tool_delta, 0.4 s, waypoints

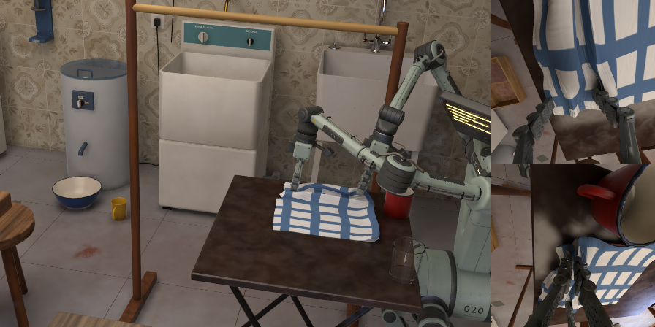R 404 845 1680, -27 95 -15, -17 -20 -97, 4. L 204 870 1729, -11 99 0, -17 -2 -99, 80. Camera 1664, 2 42 91, 100 -6 0

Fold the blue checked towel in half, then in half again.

R500500500500500500502 L500502503500500500499
